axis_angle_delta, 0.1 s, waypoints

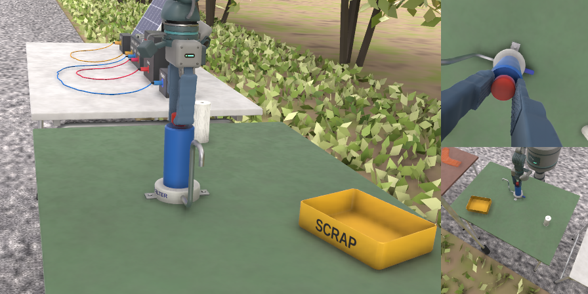R 545 141 957, 0 0 -100, -22 98 0, 31. Camera 477 -971 1250, 13 94 -30, 99 -12 6

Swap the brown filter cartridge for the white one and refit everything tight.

position: -0.9 -0.6 0.2; rotation: 0.01 0.02 1.00 43.3; gripper: 2.1
